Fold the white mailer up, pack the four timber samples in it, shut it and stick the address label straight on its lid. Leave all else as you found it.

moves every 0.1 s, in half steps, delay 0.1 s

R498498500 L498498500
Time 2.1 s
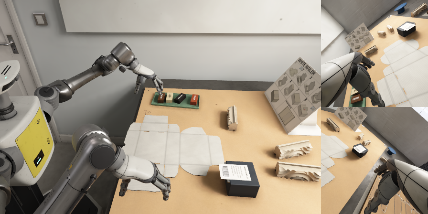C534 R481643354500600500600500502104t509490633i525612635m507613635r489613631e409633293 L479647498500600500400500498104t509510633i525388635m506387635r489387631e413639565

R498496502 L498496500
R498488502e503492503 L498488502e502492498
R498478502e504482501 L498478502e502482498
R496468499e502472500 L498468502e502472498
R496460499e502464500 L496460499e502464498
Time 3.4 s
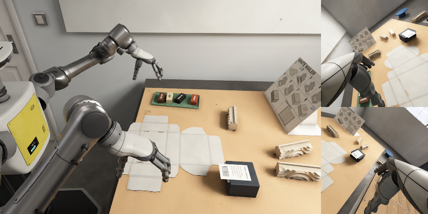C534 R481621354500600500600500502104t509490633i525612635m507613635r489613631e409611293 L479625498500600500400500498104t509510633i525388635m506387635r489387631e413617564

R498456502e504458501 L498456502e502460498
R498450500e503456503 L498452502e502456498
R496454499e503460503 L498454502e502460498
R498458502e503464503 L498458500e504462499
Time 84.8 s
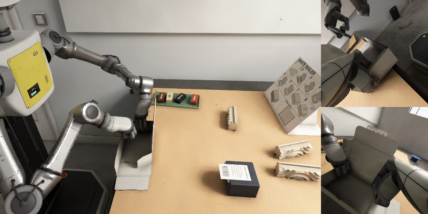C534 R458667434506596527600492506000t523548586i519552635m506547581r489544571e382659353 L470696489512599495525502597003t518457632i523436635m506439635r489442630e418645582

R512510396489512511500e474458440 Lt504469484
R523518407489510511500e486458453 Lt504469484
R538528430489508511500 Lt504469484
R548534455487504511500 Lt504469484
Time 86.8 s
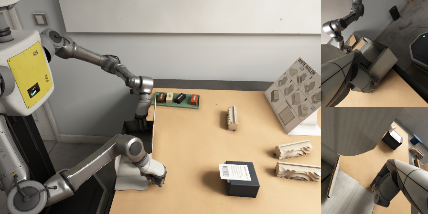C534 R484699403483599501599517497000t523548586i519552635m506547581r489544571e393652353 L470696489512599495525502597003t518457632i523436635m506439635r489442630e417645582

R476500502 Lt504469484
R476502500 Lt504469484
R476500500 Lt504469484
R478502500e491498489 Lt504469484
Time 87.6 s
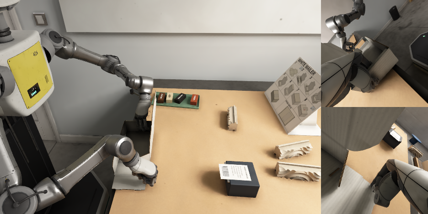C534 R477697404485599504599515497000t523548586i518553635m506547581r489544571e386653348 L470696489512599495525502597003t518457632i523436635m506439635r489442630e418645582

R448470505527502485500i500499500 Lt504469484
R446472505529502485500 Lt504469484
R444474505531502485500i500501500 Lt504469484
R446474505531502485500 Lt504469484
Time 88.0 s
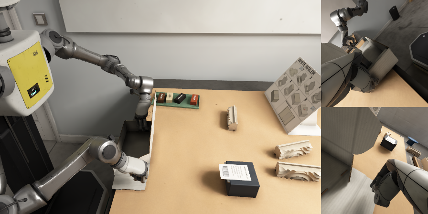C534 R466691405496597523600505498000t523548586i519550634m506547581r489544571e369655343 L470696489512599495525502597003t518457632i523437635m506439635r489442630e418645582

R450474507529502485500 Lt504469484
R454476506525500486500i500502501 Lt504469484
R470484505515500491500 Lt504469484
R488494503 Lt504469484
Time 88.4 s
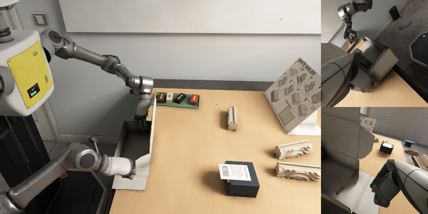C534 R457686407506591541600495497000t522548587i519550634m506547581r489544571e354657340 L470696489512599495525502597003t518457632i523437635m506439635r489442630e418645582

R500500502502500500500 Lt504469484
R500500502 Lt504469484
Lt504469484
Rt499500507i498511503m500501502r500500501 Lt504469484
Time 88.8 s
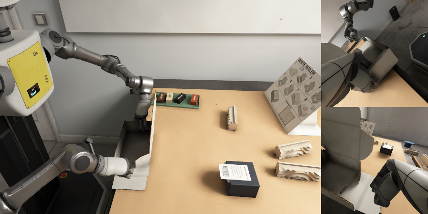C534 R456685407506591542600494497000t523548587i519551634m506547581r489544571e353657340 L470696489512599495525502597003t518457632i523437635m506439635r489442630e418645582

Rt496491530i498539504m499510518r499501512 Lt504469484
Rt490464544i501566494m498542539r498518537 Lt504469484
Rt486433531i505575476m500580532r497563547 Lt504469484
Rt488425500i508552474m501582510r499591524 Lt504469484
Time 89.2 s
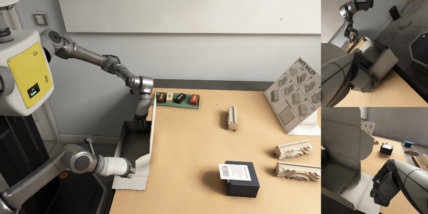C534 R456685407506591542600494497045t515527627i518604636m505572614r488552600e353657340 L470696489512599495525502597003t518457632i523437635m506439635r489442630e418645582

Ri505522484m502552492r502572501 Lt504469484
Rt498477486i503508493m501521491 Lt504469484
Ri501503497r501514491 Lt504469484
Lt504469484
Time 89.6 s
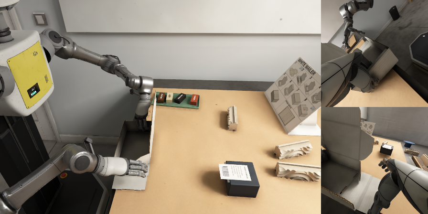C534 R456685407506591542600494497104t506465620i525641613m506642613r489636613e353657340 L470696489512599495525502597003t518457632i523437635m506439635r489442630e418645582

Rt500497496 Lt504469484
Rr500502499 Lt504469484
Rt500500499i500497503m500497503r500499502 Lt504469484
R496502502500502500500t500505503i500494506m500494506r500495506 Lt504469484
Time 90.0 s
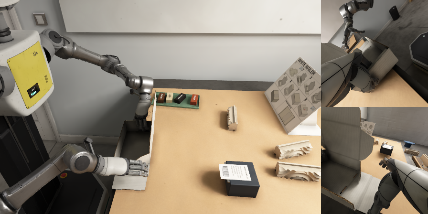C534 R456685407506591542600494497104t506461615i525642613m506642613r488643608e353657340 L470696489512599495525502597003t518457632i523437635m506439635r489442630e418645582

R490504503t501508506i500491508m500491508r500491509 L494520503t504469484
R488506505500502500500t501509509i500489509m500489509r500489509 L492520503500502502500t504469484
R488506505500502500500t501511509i500489509m500489509r500489509 Lt504469484
R488506505500504500500t501512506i500489508m500489508r500489508 L490520503t504468484
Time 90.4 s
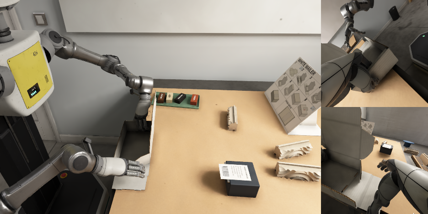C534 R454686408507590542600494495104t507472625i525629624m506630624r489631620e351659342 L470696489512599495526502597003t518457632i523437635m506439635r489442630e418645582

R488504505t500507504i500499501m500499500r500494505 L490520503502502502500t504469484
R488506505500502502500t499512505i500494501m500497499r500496503 L488520503t504469484
R488506505500502502500t499494498i500497502m500497502 Lt504469484
R489506509500502500500t500495496i500498502m500497503r500498501 L486520503500502502500t504468484
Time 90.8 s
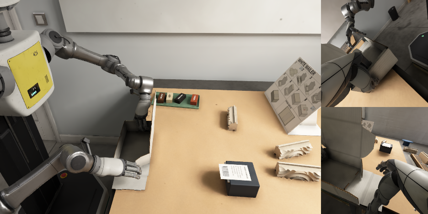C534 R452688409507590542600495493104t508482630i525622628m506624627r489624625e349660343 L470696489512599495526501596003t518457632i523436635m506439635r489442630e418645582

R491506511500502500500t499495496m500498503 Lt504468484
R493506513t500501499i500499501r500499501 L486520503500502502500t504469484
R497506514t500503501i500500501m500501500 Lt504469484
R499506516t500515505i500492503m500495501 L486520503t504468484
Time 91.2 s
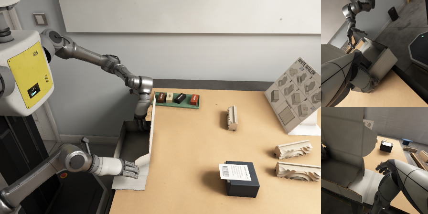C534 R451689411508590542600495492104t507478627i525622629m506623630r489623626e348662345 L469696489513599495527502596003t518457632i523436635m506439635r489442630e417645582

R499506516t500502501i500499501m500499501 L486520503502504502500t504468484
Rt499505501i500497501m500498501 Lt504468484
Rt499495498i500503499m500502500 Lt504469484
Ri500502499 Lt504469484
